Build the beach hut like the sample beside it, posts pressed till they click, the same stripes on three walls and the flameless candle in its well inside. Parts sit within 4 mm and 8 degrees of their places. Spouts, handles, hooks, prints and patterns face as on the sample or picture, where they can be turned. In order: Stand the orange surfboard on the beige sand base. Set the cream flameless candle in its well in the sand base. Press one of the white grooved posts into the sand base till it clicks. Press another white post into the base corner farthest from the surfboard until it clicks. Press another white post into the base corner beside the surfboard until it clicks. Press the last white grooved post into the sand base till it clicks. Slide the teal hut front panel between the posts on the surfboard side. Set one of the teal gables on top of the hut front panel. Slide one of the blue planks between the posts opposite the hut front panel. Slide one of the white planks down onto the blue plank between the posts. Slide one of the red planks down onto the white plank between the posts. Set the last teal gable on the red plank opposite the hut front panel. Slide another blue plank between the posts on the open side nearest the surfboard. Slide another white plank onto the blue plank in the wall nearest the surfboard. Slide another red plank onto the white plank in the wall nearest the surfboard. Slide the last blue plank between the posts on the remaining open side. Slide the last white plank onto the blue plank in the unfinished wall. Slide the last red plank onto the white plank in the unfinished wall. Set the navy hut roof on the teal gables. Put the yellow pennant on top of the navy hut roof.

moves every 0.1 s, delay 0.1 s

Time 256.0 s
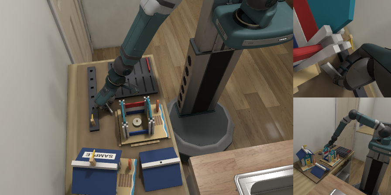C556 R455709378500598519418510444004t515537625i521556626m505556625e524582405

Rt500501500i500499500m499500500
Rt500503499i500499499
hold
Rt501506498i500498499m500499499
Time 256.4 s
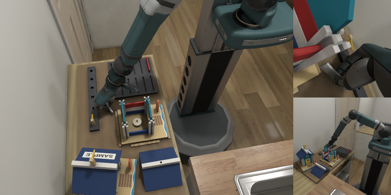C556 R455709378500598519418510444004t515537625i521555626m504556625e524581405

Rt501505499i500497499
hold
hold
R500492500
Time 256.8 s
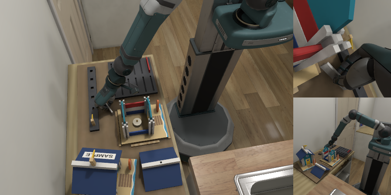C556 R455709378500598519418510444003t515538625i521555626m504556625e524582405

R500482500
R501468500
R501457500
R501449500
